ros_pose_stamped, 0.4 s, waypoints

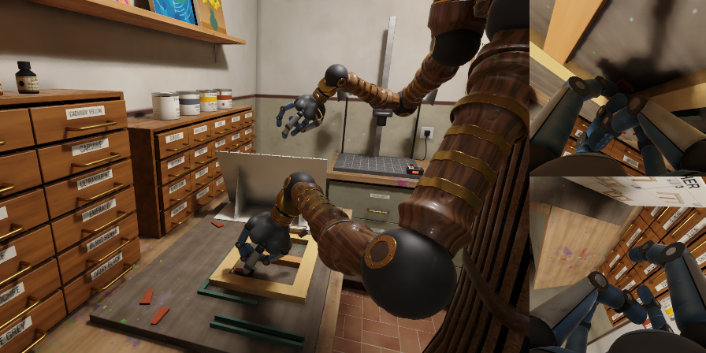R 586 -392 1206, 59 -17 -79, 76 -22 61, 6, tips 0 34 122, 35 0 179, 0 60 179, -35 0 179. L 585 127 914, 47 -1 -88, -88 1 -47, 0, tips 0 -33 118, 13 0 176, 0 4 157, -14 0 176. Base. Camera 331 886 1423, 26 -92 -29, -96 -28 2
right_pose: {position: {x: 0.5863, y: -0.3922, z: 1.2064}, orientation: {x: 0.757, y: 0.567, z: 0.195, w: 0.260}}
right_gripper: {position: 0.0058}
right_thumb: {thumb_x: 0.0000, thumb_y: 0.0343, thumb_z: 0.1216}
right_index: {index_x: 0.0349, index_y: 0.0001, index_z: 0.1791}
right_middle: {middle_x: 0.0000, middle_y: 0.0597, middle_z: 0.1788}
right_ring: {ring_x: -0.0347, ring_y: 0.0004, ring_z: 0.1786}
left_pose: {position: {x: 0.5854, y: 0.1267, z: 0.9139}, orientation: {x: -0.680, y: 0.691, z: -0.176, w: 0.170}}
left_gripper: {position: 0.0000}
left_thumb: {thumb_x: 0.0000, thumb_y: -0.0333, thumb_z: 0.1179}
left_index: {index_x: 0.0130, index_y: -0.0003, index_z: 0.1758}
left_middle: {middle_x: 0.0000, middle_y: 0.0039, middle_z: 0.1572}
left_ring: {ring_x: -0.0135, ring_y: 0.0003, ring_z: 0.1760}
base: {forward: 0.0000, left: 0.0000, turn_left: 0.000}

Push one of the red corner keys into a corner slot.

right_pose: {position: {x: 0.5860, y: -0.3922, z: 1.2067}, orientation: {x: 0.757, y: 0.566, z: 0.195, w: 0.260}}
right_gripper: {position: 0.0063}
right_thumb: {thumb_x: 0.0000, thumb_y: 0.0342, thumb_z: 0.1212}
right_index: {index_x: 0.0352, index_y: -0.0001, index_z: 0.1783}
right_middle: {middle_x: 0.0000, middle_y: 0.0597, middle_z: 0.1790}
right_ring: {ring_x: -0.0353, ring_y: 0.0010, ring_z: 0.1785}
left_pose: {position: {x: 0.5854, y: 0.1270, z: 0.9095}, orientation: {x: -0.680, y: 0.691, z: -0.176, w: 0.170}}
left_thumb: {thumb_x: 0.0000, thumb_y: -0.0345, thumb_z: 0.1214}
left_index: {index_x: -0.0015, index_y: -0.0002, index_z: 0.1664}
left_middle: {middle_x: 0.0000, middle_y: 0.0136, middle_z: 0.1497}
left_ring: {ring_x: 0.0024, ring_y: 0.0002, ring_z: 0.1660}
base: {forward: 0.0001, left: 0.0001, turn_left: 0.000}
